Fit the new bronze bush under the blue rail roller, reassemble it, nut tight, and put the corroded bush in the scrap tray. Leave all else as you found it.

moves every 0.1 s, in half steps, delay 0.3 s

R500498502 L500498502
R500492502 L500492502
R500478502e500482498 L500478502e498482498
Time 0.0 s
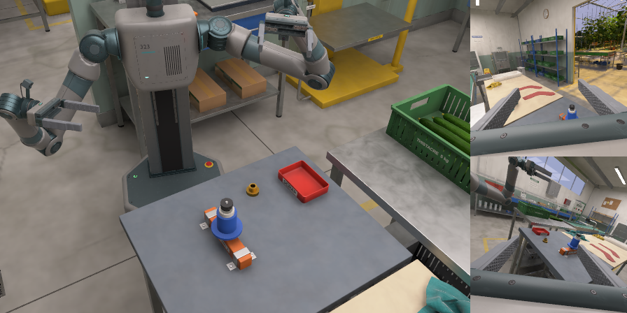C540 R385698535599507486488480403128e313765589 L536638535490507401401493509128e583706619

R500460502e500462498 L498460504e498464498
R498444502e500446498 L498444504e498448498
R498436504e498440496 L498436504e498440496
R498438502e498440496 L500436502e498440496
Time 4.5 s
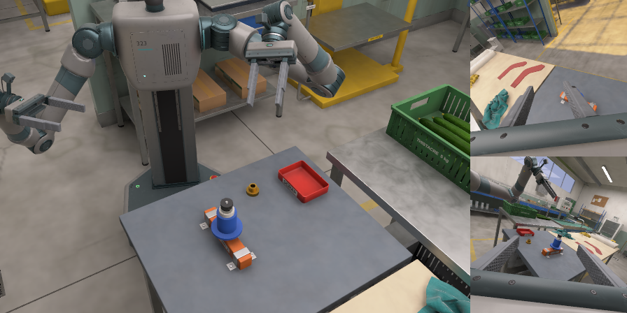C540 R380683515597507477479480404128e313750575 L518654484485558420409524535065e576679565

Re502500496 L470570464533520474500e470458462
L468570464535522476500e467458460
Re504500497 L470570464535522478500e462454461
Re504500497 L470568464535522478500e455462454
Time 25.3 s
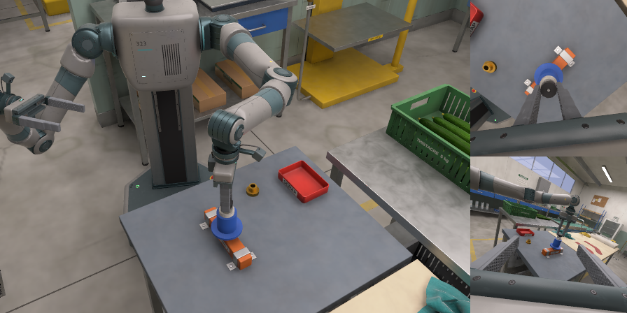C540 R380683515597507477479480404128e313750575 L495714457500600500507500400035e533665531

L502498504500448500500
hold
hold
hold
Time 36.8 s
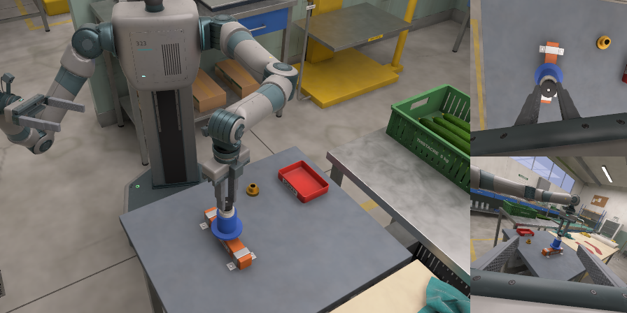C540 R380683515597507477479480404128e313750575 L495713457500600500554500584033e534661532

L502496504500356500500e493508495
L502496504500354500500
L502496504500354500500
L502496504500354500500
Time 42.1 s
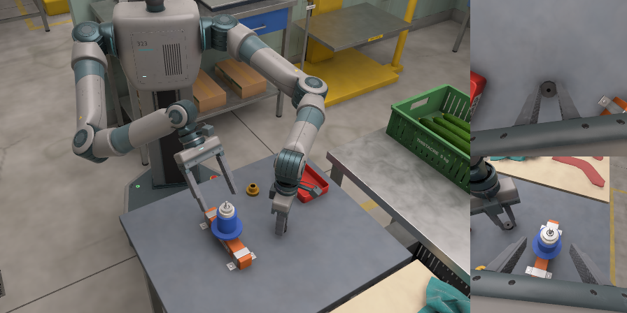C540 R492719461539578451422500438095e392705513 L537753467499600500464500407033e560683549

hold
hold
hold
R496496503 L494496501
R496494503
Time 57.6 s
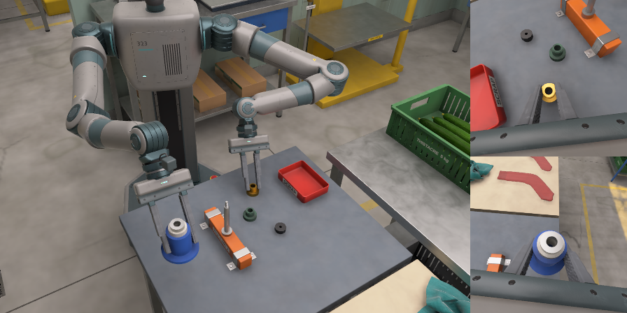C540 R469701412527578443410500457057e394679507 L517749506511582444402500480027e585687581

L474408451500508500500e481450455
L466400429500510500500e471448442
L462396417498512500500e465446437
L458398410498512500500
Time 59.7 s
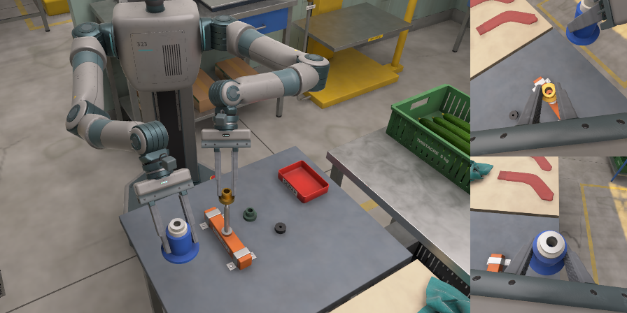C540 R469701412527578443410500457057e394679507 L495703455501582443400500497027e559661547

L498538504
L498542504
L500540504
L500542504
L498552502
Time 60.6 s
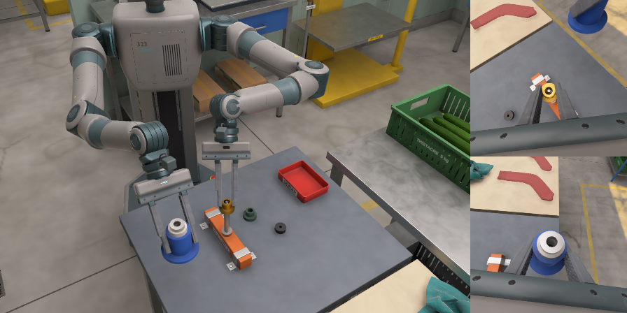C540 R469701412527578443410500457057e394679507 L495716455501582443400500497027e560670547

L498574504e498538502
L498558504
L498540504
L498520504
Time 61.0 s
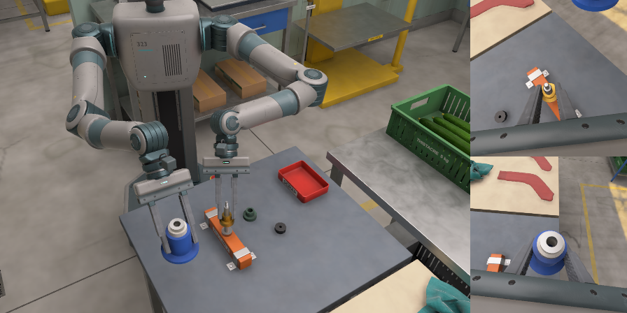C540 R469701412527578443410500457057e394679507 L495731455501582443400500497027e560677548

hold
hold
hold
L498498502500500500530
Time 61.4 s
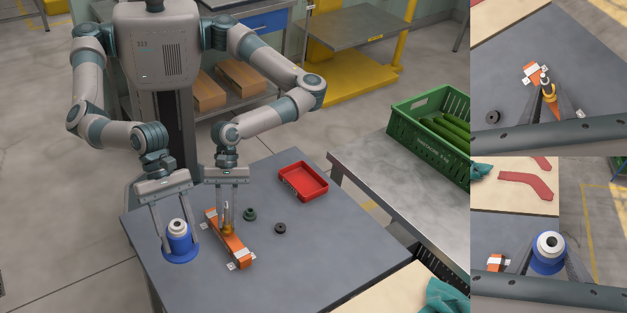C540 R469701412527578443410500457057e394679507 L495737455501582443400500497027e560680548

hold
hold
hold
L499488508
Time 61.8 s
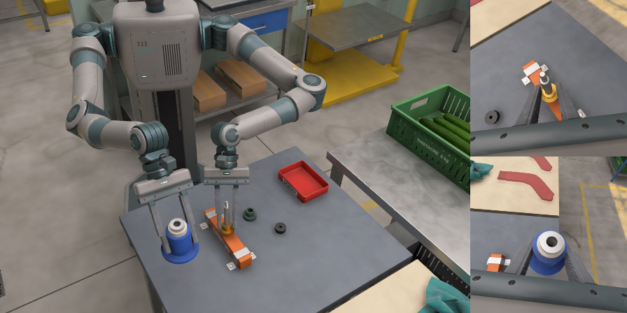C540 R469701412527578443410500457057e394679507 L495737455501582443400500497058e560680548

L498474518
L498450536
L498426554502498500500
L509426561505492505500
L522446555511482511500
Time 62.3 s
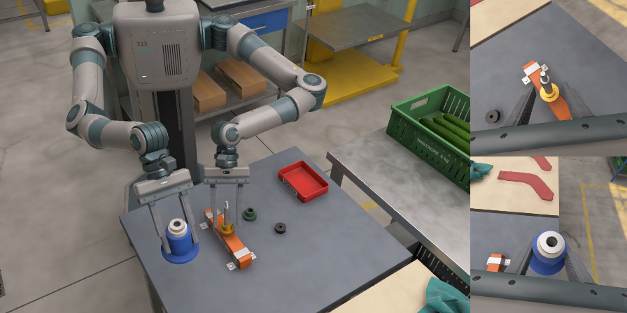C540 R469702412527578443410500457057e394679507 L495734457501582443400500497057e561678549

L535480544516472518500
L542500533518466520500
L545512530520464520500
L545516528518462520500
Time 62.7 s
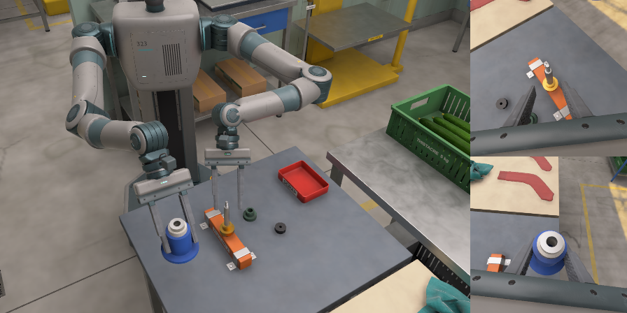C540 R469701412527578443410500457057e394679507 L497725465501584446400496491057e565674553

L545516526518462518500e512504514
L544516523518462518500
L544516517518460516500
L544516515520460517500
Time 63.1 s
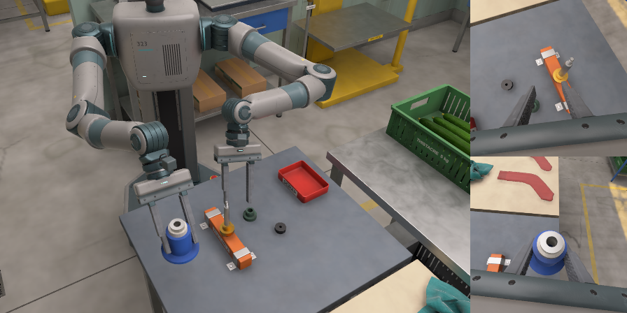C540 R469701412527578443410500457057e394679507 L505727470501589455406486470057e569675556

R503496512500498500500 L543516511518460514507
R513496526500496500500 L543514507518460514500
R528496550500492500500 L544516505519460512500
R546498574500490500500 L544516501519460512500
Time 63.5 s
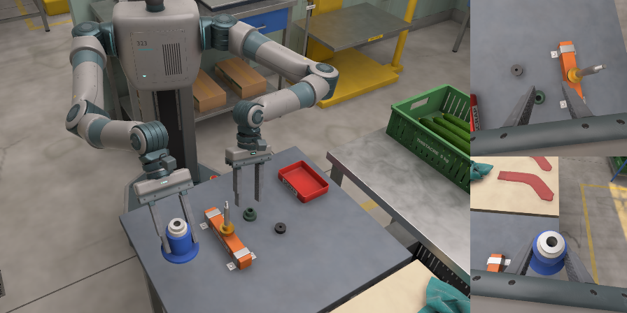C540 R469701412527578443410500456057e394679507 L514730473501594467418481445064e570676558

R557498593500486500500 L543516497519458510500
R568498605500484500500 L541514491519458508500
R571498611502482500500e519534510 L540514487517458506500
R573498615502482500500 L542514485517458506500
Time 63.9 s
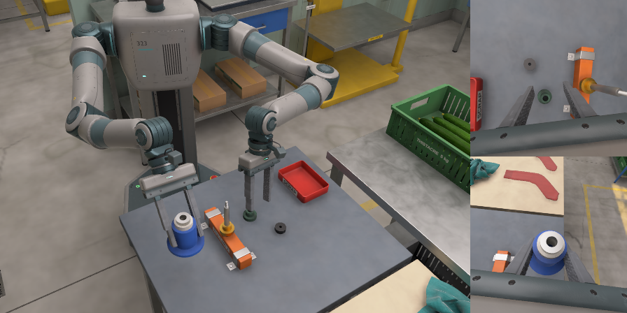C540 R476701422530577444412500452057e393683507 L522733473500597477435483426064e570677558

R571498613502484500500 L542514483518458504500
R568498607500484500500 L542514483518458504500
R558498591500486500500 L540520485518460502500
R544498572 L538534486516462502500
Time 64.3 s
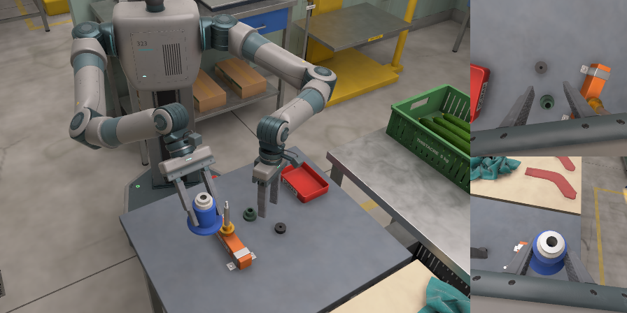C540 R488702440535578448417500444057e396688509 L529736470500599488456490411064e567677554

R529496548502492498500 L527544489514470500500
R513496526 L517548494508480499500
L508538497
R497496506500500500500
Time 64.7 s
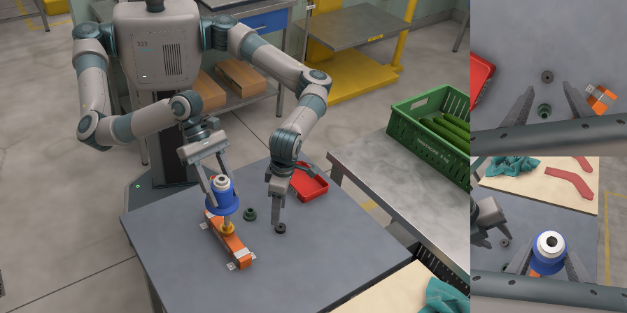C540 R496702452538578450421499439057e400690510 L535740468500600497474497403064e562679550

hold
R498496504 L498500502
hold
hold
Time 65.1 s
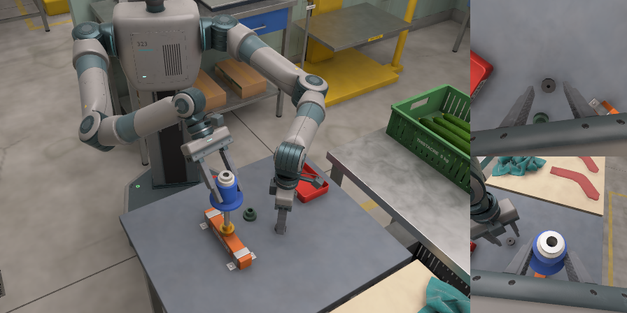C540 R498702454539578451422500438057e400690510 L537747467500600500481500402064e560681549

R498512502 L496498502500494500489
R498530502 L496500502500488500500
R498552502 L496504503500480500500
R498564502 L498510504500476500500
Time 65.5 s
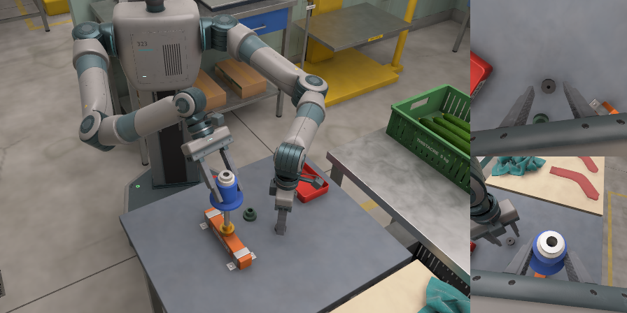C540 R498702454539578451422500438057e400690510 L537747467500600500481500402064e560681549

R498572502 L498514504500474500500
R498572504 L498520502500474500500
R498562504 L496524502500482500500
R498550504e496540514 L496526502
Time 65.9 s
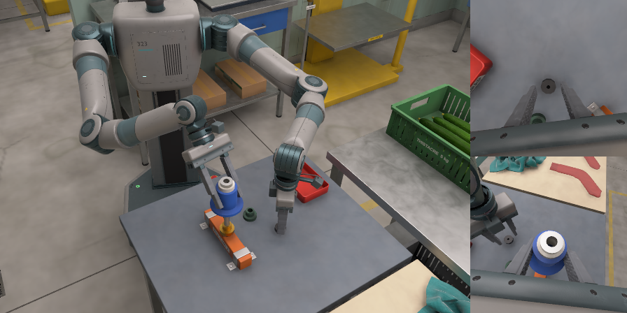C540 R498711454539578451422500438057e399697512 L536748467500600500492500400053e560682549

R498540502 L498518504
R498536502 L498510504500498500470
R498532502
R498530504
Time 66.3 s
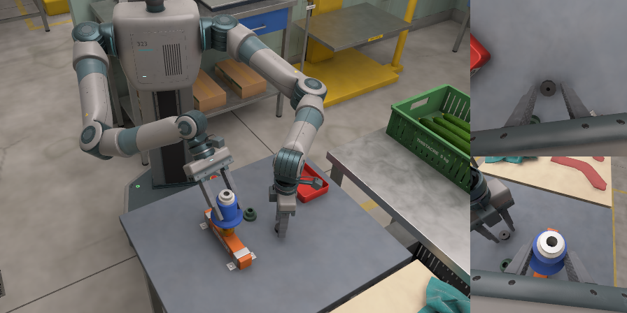C540 R498723454539578451422500438057e397703513 L536753467500600501501501400053e560684549

R496524503
R496520503
R496512502
R498504502
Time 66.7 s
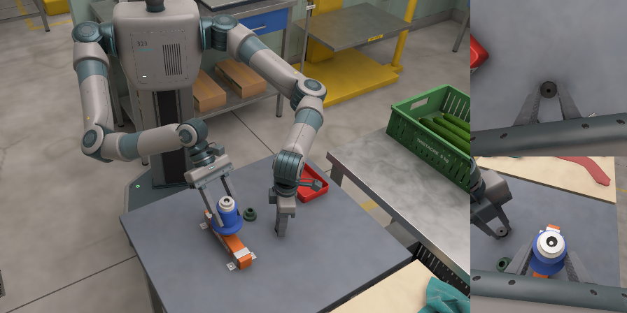C540 R498729454539578451422500438057e397707514 L536754467500600500502500400035e560685549

hold
hold
R498502502
R498508502
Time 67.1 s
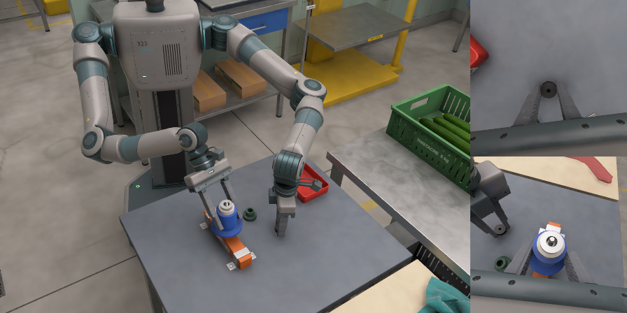C540 R498731454539578451422500438057e397708515 L536754467500600500502500400035e560685549

R498514502
R498518502
R498520502500500500500
hold
L500498500
hold
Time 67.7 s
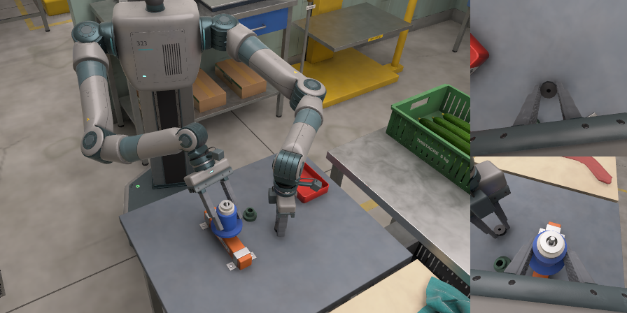C540 R498731454539577450422500438057e396708515 L536753467500600500502500400035e559685549

hold
R498522502
R498530502
R498536502
R496540502
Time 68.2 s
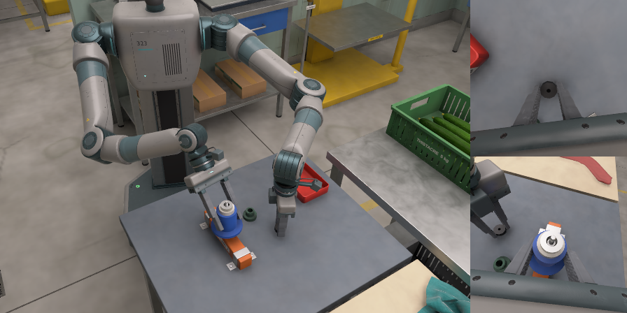C540 R498731454540577450422500438057e396709515 L536753467500600500502500400035e559685549

hold
hold
R496520502
R496512502
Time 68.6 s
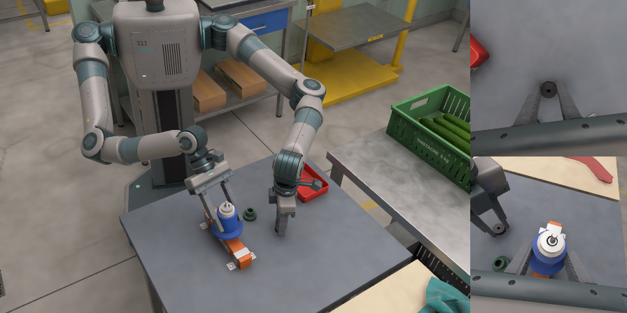C540 R498733454540576450422500438057e396710516 L536753467500600500502500400035e559685549

R496506502
R496500502
R496498502
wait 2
R496500502500500500538
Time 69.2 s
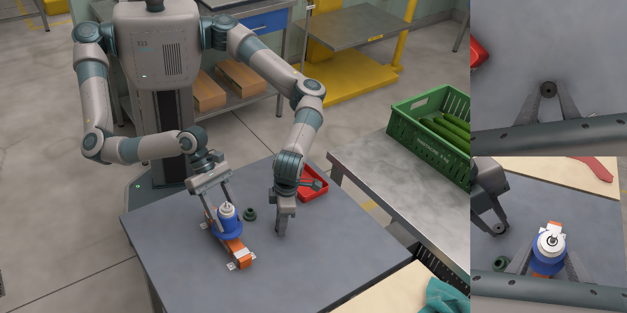C540 R498733454540577450422500438057e396710515 L536754467500600501502501400035e559685549

hold
hold
hold
R498494504 L498494502
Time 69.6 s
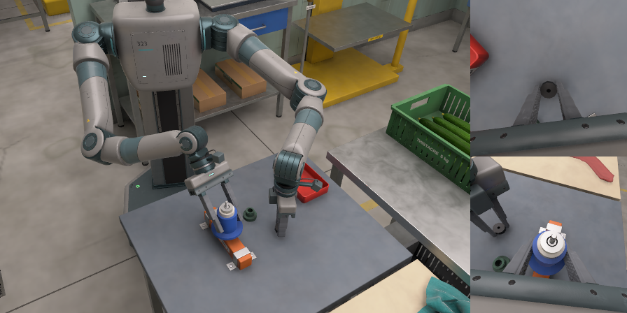C540 R498733454540577450422500438095e396710515 L536754467500600500502500400035e560685549

R491482511 L496476502
R483464520 L490452501498496500500
R472438535 L470422496498486500500
R460418546500500500533 L451400492500474500500e477450475
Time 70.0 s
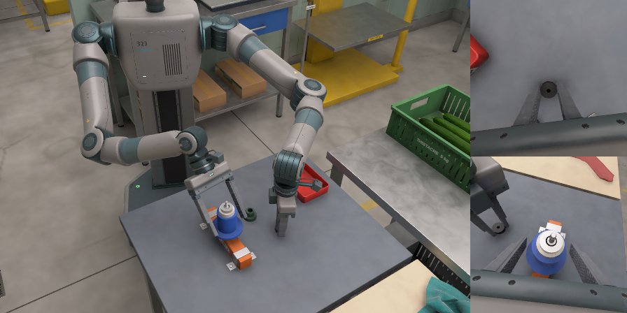C540 R498733454540577450422500438095e396709515 L536753467500600501502501400035e560684549

R438412545502504500500 L431388486500462500500
R415420536504508502500 L422382483502456498500
R393442519504512502500 L416382482502452500500
R377462503504516502500e415480484 L416382482500452500500
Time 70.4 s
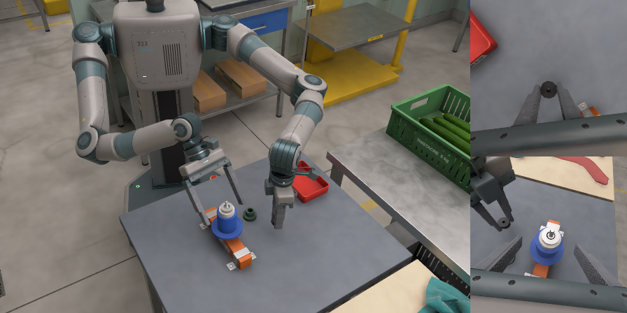C540 R492722460539577450422500438128e391706513 L530739465500600500514500401035e558677546

R366476492504518502500e399478486 L414386482500454500500
R364482488506518503500 L410394481500458500500
R368486488506518503500 L400416478500464500500
R376488489504518502500e409484499 L398440478500474500500
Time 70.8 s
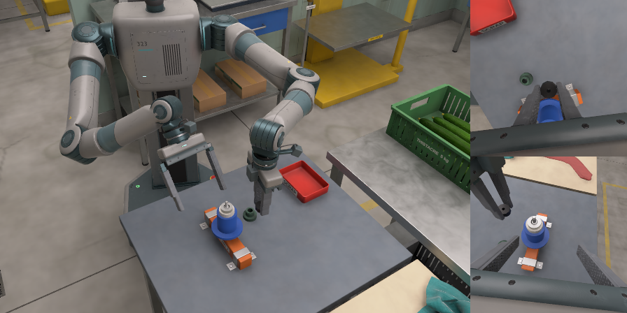C540 R473714462535578449417500445128e378703510 L517720462500600500541500409035e549667540

R400492492502516502500e418472498 L410466481500484500500
R426492493502512502500 L429484486
R458494499 L457494493
L480498498498498500500
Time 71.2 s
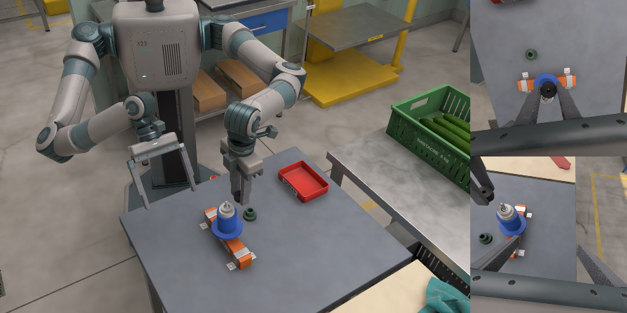C540 R453712459529580447412501453128e362700510 L501708458500600500556500417035e536660533

hold
hold
R500498502
hold
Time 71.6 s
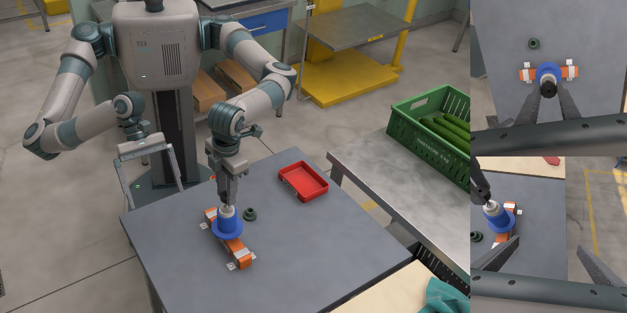C540 R448711459527580447410500456128e357698510 L495708457500600500557500418035e532660531

hold
hold
R502498502
L500498504
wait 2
L500500504
L500504504
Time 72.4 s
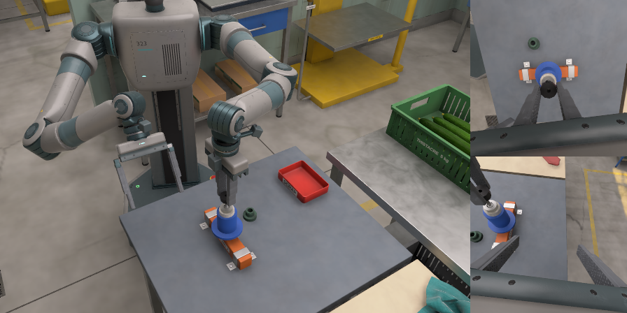C540 R448711459526581447410500456128e357698510 L495708457500600500557500418035e532660531

L500508504
L502510504
L502510504
L500512502
L500512502
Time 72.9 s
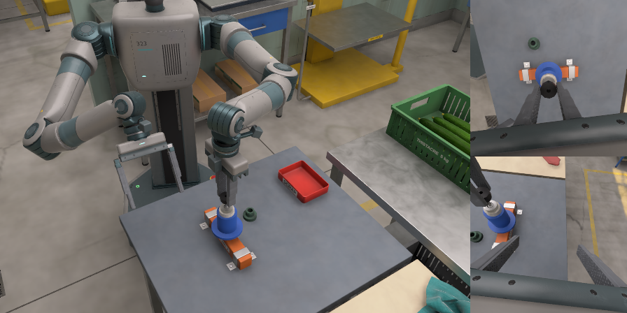C540 R448711459526581447410500456128e357698510 L495709457500600500557500418035e533661531

L498512502
L500512504
L500512504
L500512504
